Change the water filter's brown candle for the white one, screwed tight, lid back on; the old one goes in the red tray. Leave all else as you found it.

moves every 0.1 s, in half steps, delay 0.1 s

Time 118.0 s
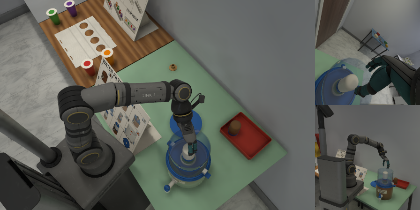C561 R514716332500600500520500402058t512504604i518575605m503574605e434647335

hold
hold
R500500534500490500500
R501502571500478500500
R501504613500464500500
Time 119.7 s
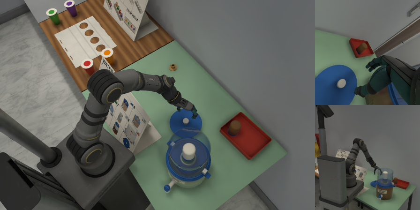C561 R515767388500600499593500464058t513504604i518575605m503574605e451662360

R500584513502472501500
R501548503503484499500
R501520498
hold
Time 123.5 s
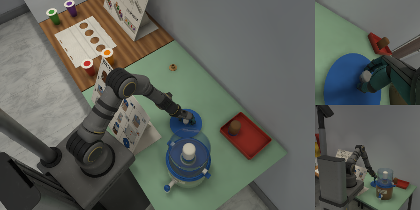C561 R516793390500600500597500477033t513515604i518561605m503561606e457678373

Rt500504500i500495500m500494500
Rt500504500i500495500m500494500
Rt500504500i500495500m500494500
Rt500505500i500495500m500494500
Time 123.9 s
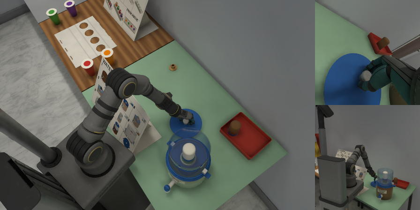C561 R516793390500600500597500477022t513519605i518555605m503554606e457678373

Rt500505500i500495500m500494500
Rt499500500i500495500m500499499
Rt500504499i499498499m500498499
Rt500509498i499496498m501497498
Rt501513497i499495498
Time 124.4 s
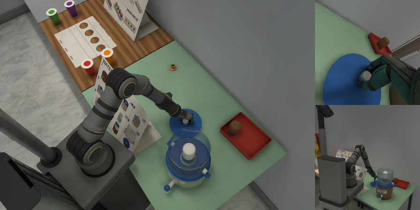C561 R516793390500600500597500477018t513521605i518552605m503551606e457678373

Rt501510498i500496499
hold
Ri500495498m500496498
R500492500500502500500t500508498
R500480500500504500500
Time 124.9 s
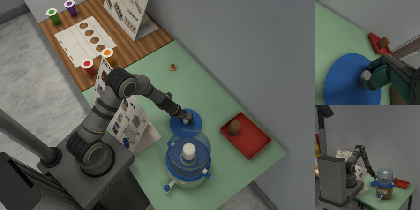C561 R516793390500600500597500476017t513522604i518552605m504551605e457678373

R500460500500508500500
R501440498500512500500
R500412500500516500500e491444453
R503386499500522500500t501510498i499494499
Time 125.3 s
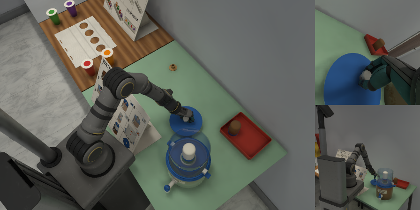C561 R516783390501600500595499470017t513522604i518552605m504551605e455671368

R501364498499526502500t501511497i499493498m500495498
R500356500499528502500t501512497
R498352499499528502500
R500352500499528502500t500511497
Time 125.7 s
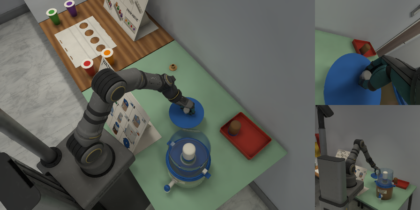C561 R516758390501600500589500454016t513523604i517552605m503551605e449659357

R500350500499528502500
R500350500500528500500
R502350494498530499500
R501354484498534499500
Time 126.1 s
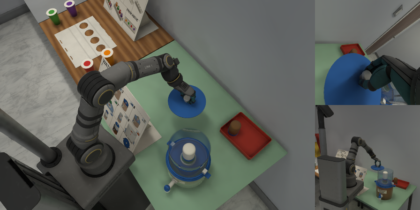C561 R516730390501600500579500439016t513523604i517552605m503551605e443654351

R502378453499538502500
R501416410499542502500
R501454375499542502500
R501480356498542499500
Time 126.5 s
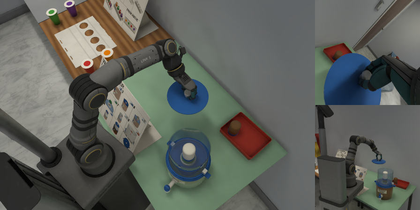C561 R515713377500600500562500422016t513523604i517552605m503551605e439650345

R502492352498542499500
R502498350498542499500
R501500354500542500500
R500502358499540502500
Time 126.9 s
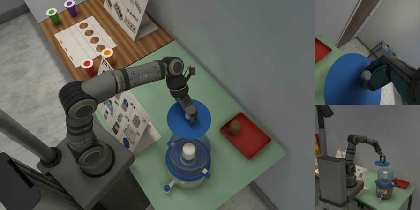C561 R515712349501600500540500408016t513523604i517552605m503551605e434648338

R499508382499536502500
R500520418498528499500
R501524456498520499500
hold
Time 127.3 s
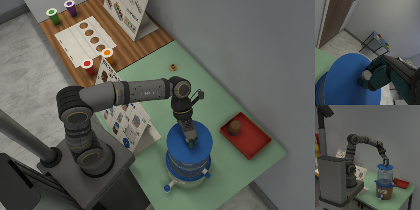C561 R514715332500600500521500402016t513523604i517552605m503551605e434647335

R501506496
hold
hold
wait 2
R501500503
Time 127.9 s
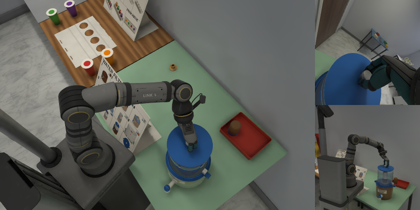C561 R514716332500600500520500402016t513523604i517552605m503551605e434647335

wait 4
Rt499510498m500496499
hold
hold
R501510503
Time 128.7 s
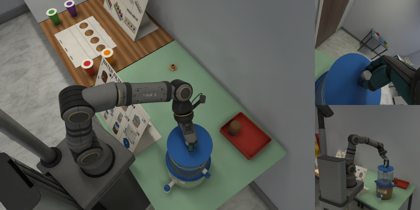C561 R514716332500600500520500402016t512523604i517552605m503551606e434647335

R501522503
R501530503
R502530501
R500526500
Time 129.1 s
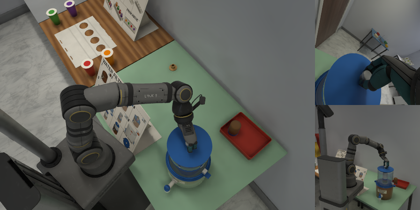C561 R515720332500600500520500402016t512523604i517552605m503551606e436648336

R500524500
hold
hold
R502506501
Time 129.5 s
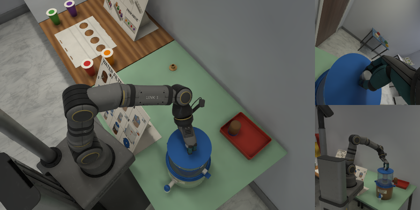C561 R514723332500600500520500402016t512522604i517552605m503551605e437648337

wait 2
Rt501508498i500495498m501497499
Rt500503500i500498500m500499500
R502504501t500499500i500501500m500501500
Ri500502500m500502500
Rt500498500i500502500m500502500
Rt500497500i500503500m500503500
Rt500493500i500506500m500508500
Rt501486500i500514500m500517500
Rt501479500i500522500m501519500
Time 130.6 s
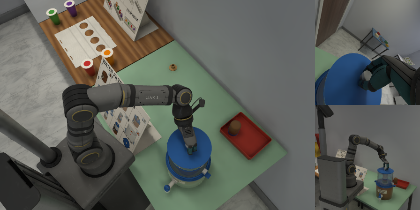C561 R515724332500600500520500402024t512519604i518556605m503556605e437648337

Rt502473498i500528498m501524499
Rt502473497i500528497m502527497
Rt501487498i500518497m501524496
Rt499502501i500500501m501517497
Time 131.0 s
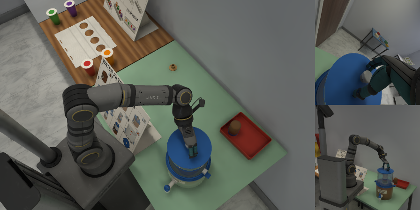C561 R515724332500600500520500402080t514490603i518587603m504584604e437648337

Rt499509502i500492502m500500501
Ri500491502m499490503
Rt500505501m499493503
Rt500509501i500494501m499494502
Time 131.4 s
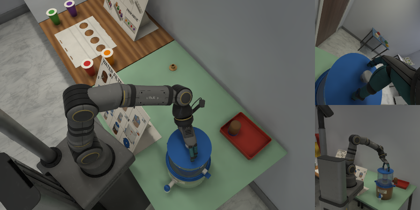C561 R515724332500600500520500402077t513495604i518582605m504588604e437648337

Rt500513501i500492501m500494501
R499498502t500514501i500491501m500493501
R500474500
R498444499t500504500i500499500m500496500
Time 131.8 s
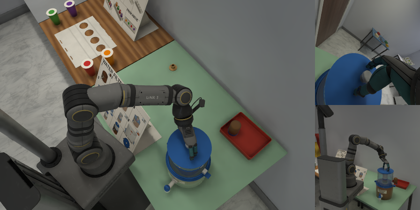C561 R514723332500600500520500402059t513506605i518574606m504582605e436648337

R488414498t500490499i500507499m500499500
R471404499t500488499
R444414497m500501500
R423434497i500503500
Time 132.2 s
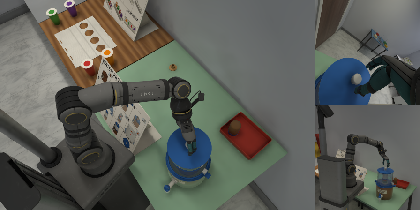C561 R511708332500600500520500402066t513501605i518579605m504580605e428646332

R421458497
R436474497
R465488500
R485494500
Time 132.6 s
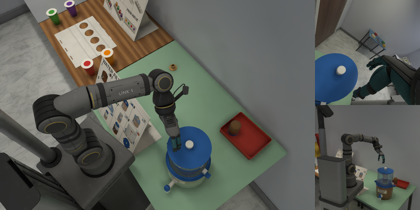C561 R498701332501600500520500402070t513498604i518581605m504580605e418646326

hold
R502500501
hold
hold
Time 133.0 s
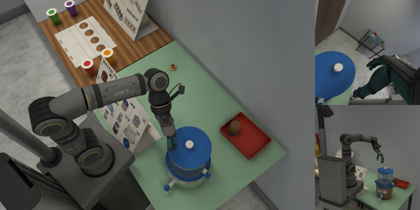C561 R497700332500600500520500402070t513498604i518581605m504580605e417646326

hold
hold
hold
hold
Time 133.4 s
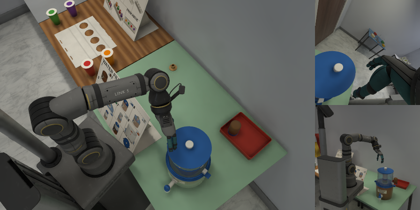C561 R497700332500600500520500402070t513498604i518581605m504580605e417646326

hold
hold
hold
hold
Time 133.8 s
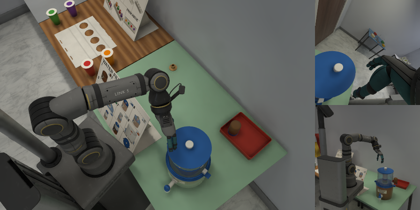C561 R497700332500600500520500402070t513498604i518581605m504580605e417646326

done
